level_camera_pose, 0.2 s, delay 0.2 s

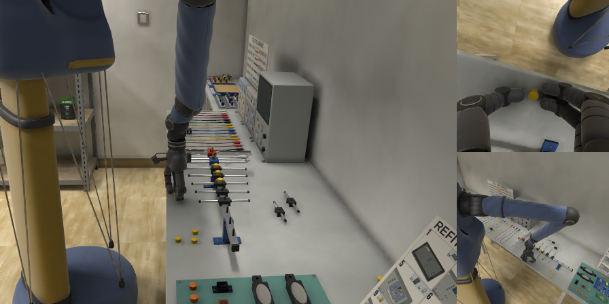R -144 673 1278, 0 100 -1, -35 1 94, 25, tips 0 -24 158, 15 23 160, -15 23 160. Base. Camera 676, 2 37 93, 100 -6 0
R464668569500600499465501594025t500500500i500500500m500500500 B500500500

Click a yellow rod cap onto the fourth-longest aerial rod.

R464668570500600499465501594015t500505500i500495500m500495500
